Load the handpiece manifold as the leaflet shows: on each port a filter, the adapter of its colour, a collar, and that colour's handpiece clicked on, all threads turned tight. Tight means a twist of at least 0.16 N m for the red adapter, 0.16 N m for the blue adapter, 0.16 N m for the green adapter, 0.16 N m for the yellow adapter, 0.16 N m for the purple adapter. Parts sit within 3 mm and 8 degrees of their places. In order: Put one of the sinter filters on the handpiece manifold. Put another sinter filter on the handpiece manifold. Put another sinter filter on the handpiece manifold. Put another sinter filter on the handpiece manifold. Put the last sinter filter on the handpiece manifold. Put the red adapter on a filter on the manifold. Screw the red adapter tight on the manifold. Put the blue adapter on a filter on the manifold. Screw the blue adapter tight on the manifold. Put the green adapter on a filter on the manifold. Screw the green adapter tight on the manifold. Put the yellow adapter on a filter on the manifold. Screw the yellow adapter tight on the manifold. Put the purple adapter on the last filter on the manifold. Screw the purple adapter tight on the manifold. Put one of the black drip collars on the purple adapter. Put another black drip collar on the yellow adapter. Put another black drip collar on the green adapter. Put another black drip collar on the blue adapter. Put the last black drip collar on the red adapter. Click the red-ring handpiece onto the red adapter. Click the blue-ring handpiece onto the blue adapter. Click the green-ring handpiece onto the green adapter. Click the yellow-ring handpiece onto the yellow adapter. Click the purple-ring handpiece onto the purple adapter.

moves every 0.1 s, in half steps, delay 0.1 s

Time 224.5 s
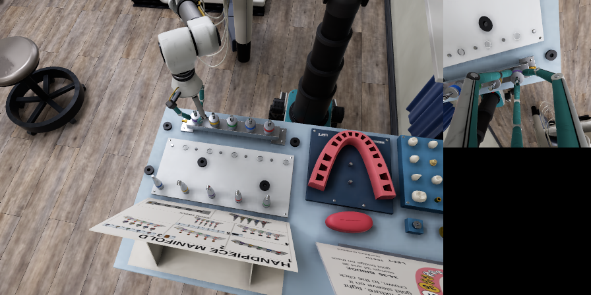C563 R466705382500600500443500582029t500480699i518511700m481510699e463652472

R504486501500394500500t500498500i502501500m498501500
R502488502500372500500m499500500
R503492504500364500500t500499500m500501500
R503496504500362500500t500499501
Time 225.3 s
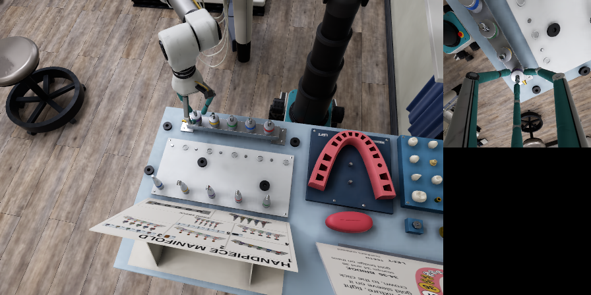C563 R467703382499600500405499469035t500477700i520512700m479512700e452636473

R501496504500362500500
R503496504500364500500
R502498502500364500500
R502498502500362500500
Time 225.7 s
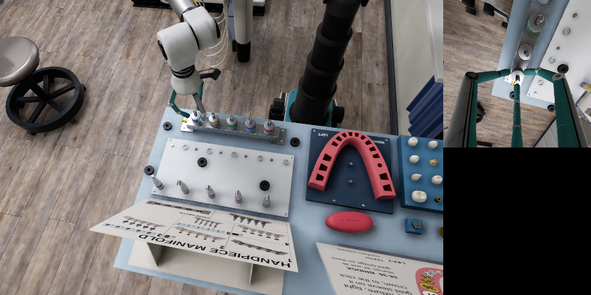C563 R466703383500600500470500405035t500476699i520512700m479512700e449628473

R500498500500362500500
R500498502500362500500
R500496500500362502500
R502496500500362502500
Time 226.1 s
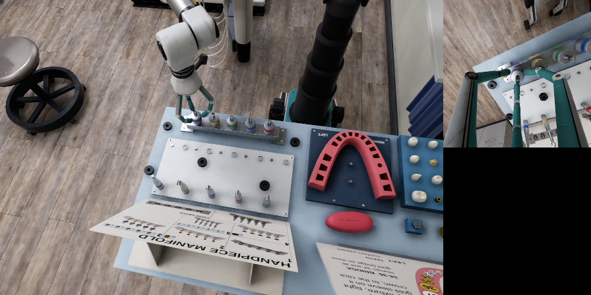C563 R466703383500600500551500414035t500476699i520512700m479512700e447624472

R502496500500362502500
R502498500500362500500
R502498500500362500500
R504498499500362500500
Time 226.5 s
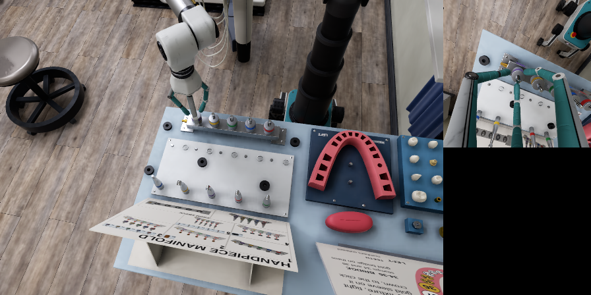C563 R466703382500600500598500482035t500476699i520512700m479512700e446621472

R502496500500362502500
R502496502500362502500
R504496501500364500500
R504498501500364500500
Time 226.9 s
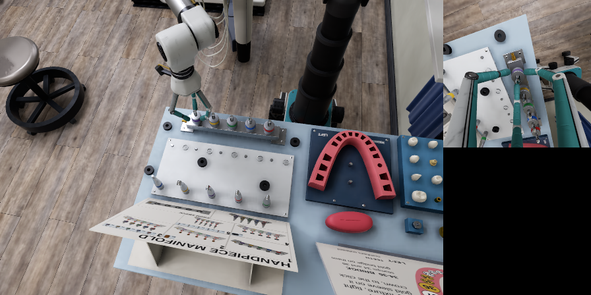C563 R466703382500600500579500561035t500476699i520512700m479512700e445619471

R504498499500368500500t500502500i497498499m503499500
R504504499500390500500t500504500i495497499m505498500
R504510501500418500500t500504500i495497500
R504510501500454500500t500504500i501500500m500501500
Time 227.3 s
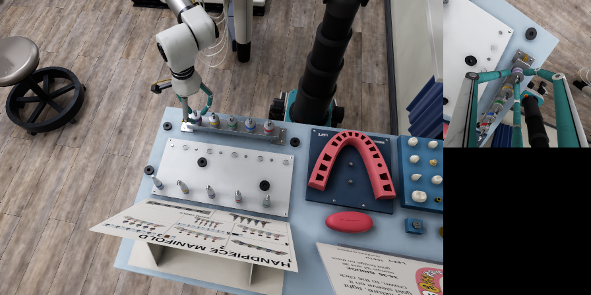C563 R466703382500600500519500598032t500477699i519511699m480511700e445618470

Rt500504501i501500500m499501500
R502500502498494500500t500502500i496497499m505498499
Rt500506497i487492496m513493496
Rt500510496i482489494m517490494
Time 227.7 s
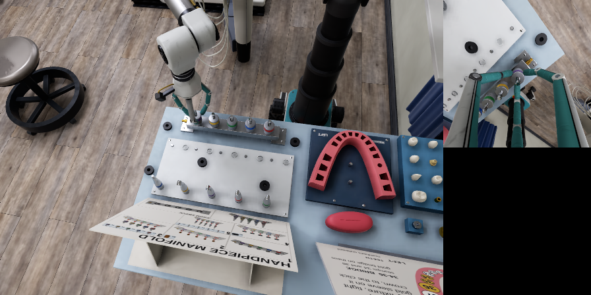C563 R466704382500600500491500600029t500482700i519511700m481511700e445618470

Rt500511496i483491494
R502496500500508500500
R502496500500548500500t500511496i483491494m517492494
R502496500500594500500t500512496i483490494
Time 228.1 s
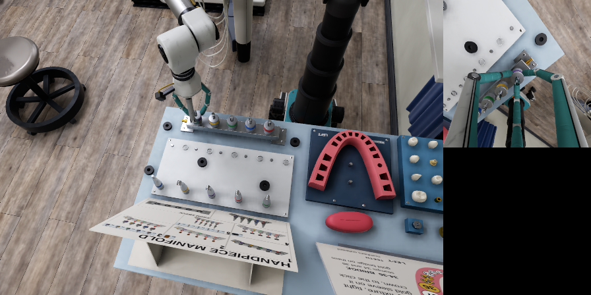C563 R466705382500600500492500600026t500482699i517510699m482510699e445618470

R502498502500628500500m517491494
R500496502500640500500i481490493m517490494
R500496502500642500500i480490493m517489494
R500496502500642500500t500513496i479490492m518488493
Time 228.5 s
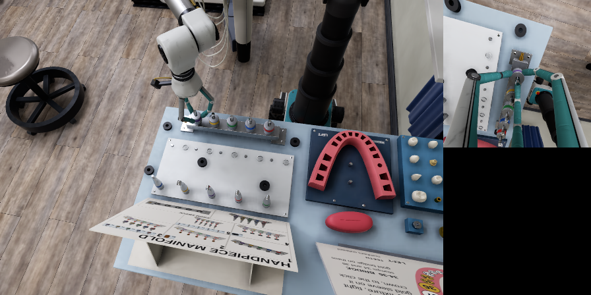C563 R466705382500600500555500584025t500482698i518509699m483511699e445619471

R500498502500642500500t500514495i477489491m520487492
R502496502500642500500i476489491
R502496502500642500500t500514496i477489492
R502496502500642500500
